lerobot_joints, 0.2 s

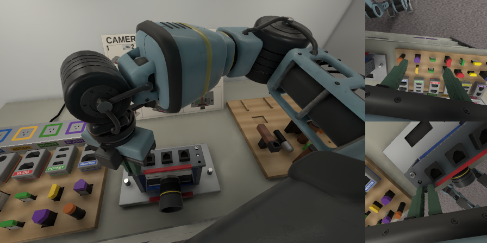R joints 128 17 -88 112 -81 90 140, 395 -10 147, 0 2 -100, -70 -71 -1, 9. L joints 154 62 -93 125 -61 103 -139, 367 272 270, 0 0 -100, 42 91 0, 70. Torso joints 365. Base. Head -27 47. Camera 200 -36 466, 61 -31 -73, -45 -89 0
{"right_j1.pos": 128.4, "right_j2.pos": 17.2, "right_j3.pos": -87.8, "right_j4.pos": 112.2, "right_j5.pos": -80.8, "right_j6.pos": 90.3, "right_j7.pos": 139.8, "right_grip.pos": 8, "left_j1.pos": 154.5, "left_j2.pos": 62.0, "left_j3.pos": -93.2, "left_j4.pos": 125.2, "left_j5.pos": -60.7, "left_j6.pos": 102.6, "left_j7.pos": -139.0, "left_grip.pos": 63, "t1.pos": 364.6, "forward.pos": 0.0, "left.pos": 0.0, "turn_left.pos": 0.0, "pan.pos": -26.6, "tilt.pos": 46.5}

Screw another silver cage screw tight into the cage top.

{"right_j1.pos": 128.4, "right_j2.pos": 17.2, "right_j3.pos": -87.9, "right_j4.pos": 112.3, "right_j5.pos": -81.0, "right_j6.pos": 90.2, "right_j7.pos": 143.8, "right_grip.pos": 0, "left_j1.pos": 154.5, "left_j2.pos": 62.0, "left_j3.pos": -93.2, "left_j4.pos": 125.2, "left_j5.pos": -60.7, "left_j6.pos": 102.6, "left_j7.pos": -139.0, "left_grip.pos": 63, "t1.pos": 364.6, "forward.pos": 0.0, "left.pos": 0.0, "turn_left.pos": 0.0, "pan.pos": -26.7, "tilt.pos": 46.5}
